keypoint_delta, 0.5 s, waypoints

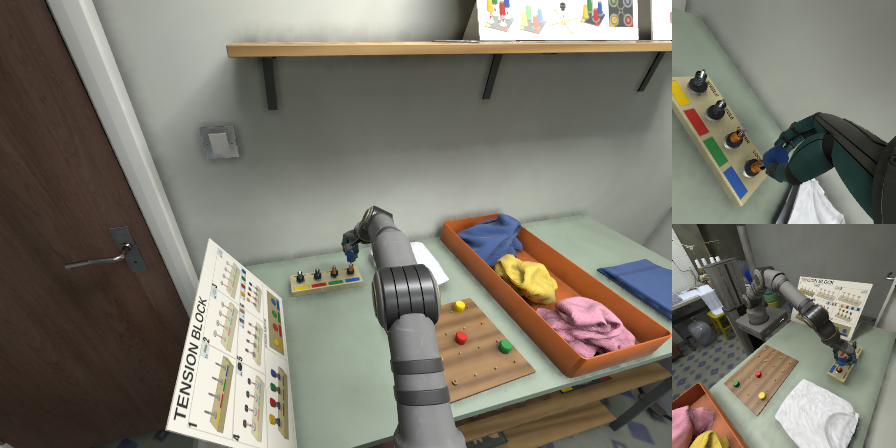R 47 572 677, 0 100 0, -43 0 90, 21, tips 13 23 104, 20 57 105, 5 57 105. Base. Camera 1482, 0 56 83, 100 0 0

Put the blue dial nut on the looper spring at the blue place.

R500518499494500513507500487t501512497i499495499m500493497 B500500500
